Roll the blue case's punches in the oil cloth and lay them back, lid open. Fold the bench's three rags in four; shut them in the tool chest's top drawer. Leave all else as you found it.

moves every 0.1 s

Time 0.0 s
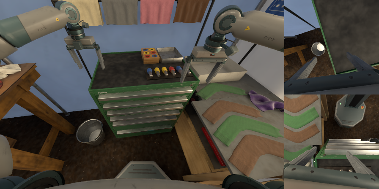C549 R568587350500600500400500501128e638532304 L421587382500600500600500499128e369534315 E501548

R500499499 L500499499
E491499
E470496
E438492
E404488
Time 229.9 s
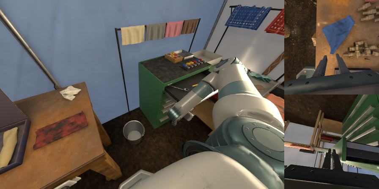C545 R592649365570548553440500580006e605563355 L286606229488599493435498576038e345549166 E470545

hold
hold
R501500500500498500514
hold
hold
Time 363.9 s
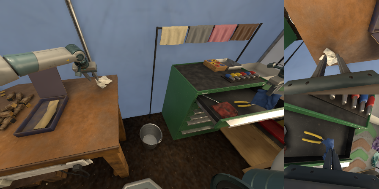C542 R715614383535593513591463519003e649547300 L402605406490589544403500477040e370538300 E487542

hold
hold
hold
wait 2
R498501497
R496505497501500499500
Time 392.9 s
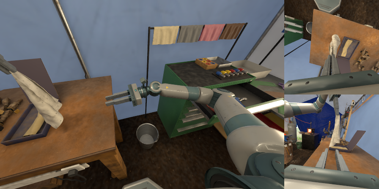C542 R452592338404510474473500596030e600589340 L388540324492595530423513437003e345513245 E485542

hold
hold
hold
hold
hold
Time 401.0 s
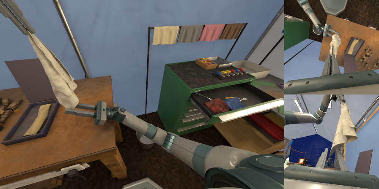C542 R411587324418447477473500596030e542643306 L417514333492595530423513437003e369485257 E485542

hold
hold
R501499499500500501500
R501499499500500501470
hold
hold
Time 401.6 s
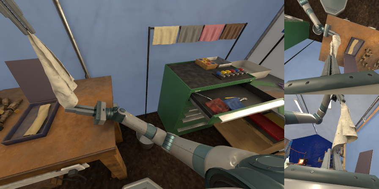C542 R410587324418447477473500596010e541643306 L417514333492595530423513437003e369485257 E485542

hold
hold
hold
hold
hold
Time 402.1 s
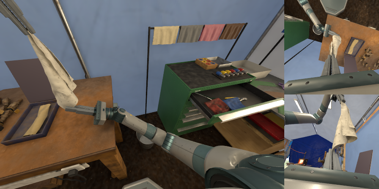C542 R410587324418447477473500596002e541643305 L417514333492595530423513437003e369485257 E485542

R502499500
hold
hold
hold
R500495499501500496500 L495497497
R499490499503500492500 L488494495500501500500
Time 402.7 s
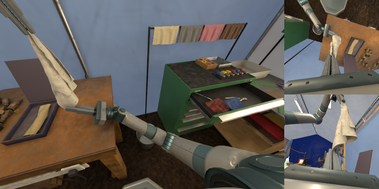C542 R410587324418447477473500596002e541643306 L417514333492595530423513437003e368485257 E485542

R497483498505500486500 L477491492501502499500
R496479498507500481500 L469489490501504499500
R496476498507500478500 L463487489501504498500e483506476
R496476499508501477500 L461487488500504499500e486503474
R498478500507501478500 L462487488500504499500e487503476
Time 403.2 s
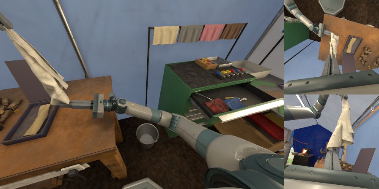C542 R408579323408469474473499596002e551622331 L405510330495595531421515441003e363487250 E485542

R499479500507501480500 L465487488501504499500
R499480500507501480500 L467489489501504499500
R499480501507501481500 L468490490501503499500
R499480501507501481500 L469492490501503499500
R501480502507501480500 L469495490501504499500
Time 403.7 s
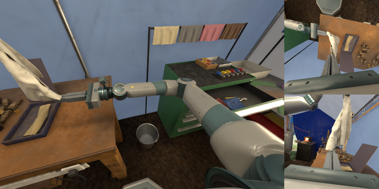C542 R407572323404496474474497596002e556576353 L391506326498595532418517445003e358490243 E485542

R503479503508501480500 L470499490501506498500
R505478504508501479500 L469504490501507498500
R506477505509502477500 L467507490502508497500
R507476505509502476500 L465508489502508497500
R507474505510502476500 L464509489502508496500
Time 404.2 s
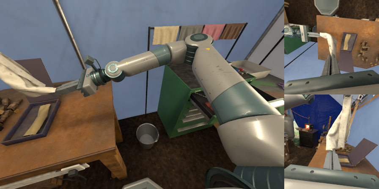C542 R408564325406525476474494596002e553527353 L378508322505594534414521453003e351498238 E485542

R508474505510502476500e482394456 L464509488502509496500e484522485
R509473506510502476500e481407452 L465509489502509496500e486521485
R509474506510503476500e479419450 L467511489502509496500
R509476506510503477500e477430450 L470516490502508496500
R508479504510503478500e474440451 L473523491502508495500
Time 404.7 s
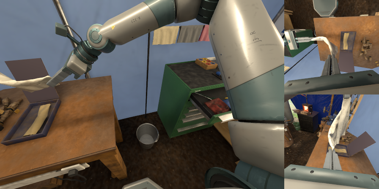C542 R410555327419556483474491596002e546490335 L365512319514593535411527464003e346506232 E485542

R508482504510503479500e473450452 L477531493502508495500
R508484503510504480500e472457454 L481536494502508494500
R508485503510504480500e471464456 L483539495502508494500
R508485503509504481500e469469457 L485540495502508493500
R508486502509504481500e467475459 L485541494502509493500
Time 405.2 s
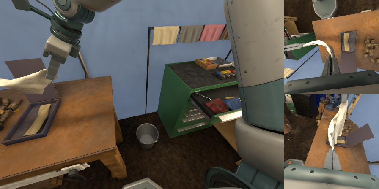C542 R413549329436577495475485596002e537473317 L356526317525590535410535474003e340518226 E485542

R508486502509503481500e466479461 L484541494502509493500
R507485502510503481500e465484462 L484541494502509493500
R507486503509503482500e466488466 L485538495502508494500
R507488502508503485500 L488532495501506495500
R506490501506502489500 L492523496501504496500
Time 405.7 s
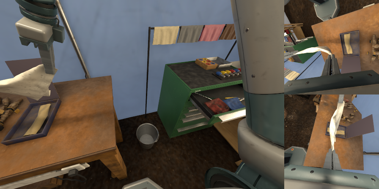C542 R415544330457590507474481595002e526466303 L350541315537586534411544485003e337529221 E485542

hold
hold
hold
hold
L501499499
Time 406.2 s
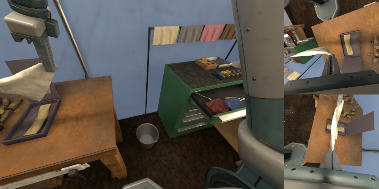C542 R416542330462592510474479594002e523465300 L349545314539586533412546487003e336531220 E485542

hold
hold
hold
hold
hold
hold
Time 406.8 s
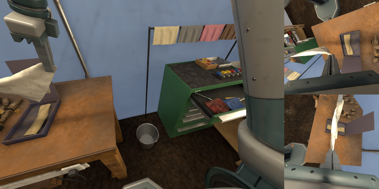C542 R416542330462592510474479594002e523465300 L349545314539586533412546487003e336531220 E485542

hold
Re500508513
Re504514524
Re506520534
R502500500e506524539
Re505527540
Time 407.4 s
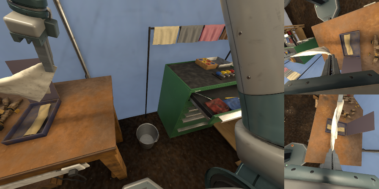C542 R416542330462592510474479594002e525469308 L349545314539586533412546487003e336531220 E485542

Re504530540
Re502533539
Re500536538
Re497538537
Re495539535 L502499499500501500527
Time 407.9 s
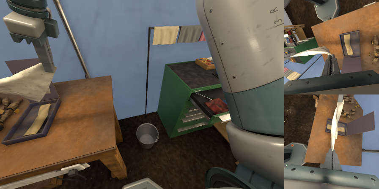C542 R416542330462592510474479594002e527481322 L349545314539586533412546487003e336531220 E485542

R503498501500501499500 L502502500502503499500
R504499502500501497500 L503506500504506498500
R506500503501501494500 L503512501508511497500
R507501504501501492500 L504516501511515495500
R509501505502502491500 L504520501513518494500
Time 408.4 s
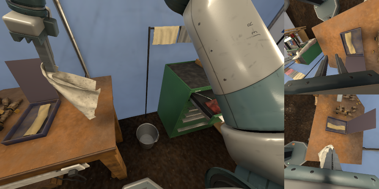C542 R417543331465593510474480594002e524487327 L349547315544583534412548496030e335534218 E485542

R510500507502502490500 L504522502514519494500
R511500507502502490500 L505523503515520494500
R511500507501502490500 L505522502515520494500
R511500507501502490500 L505522501515520494500
R510501506501502489500 L505522501515520494500
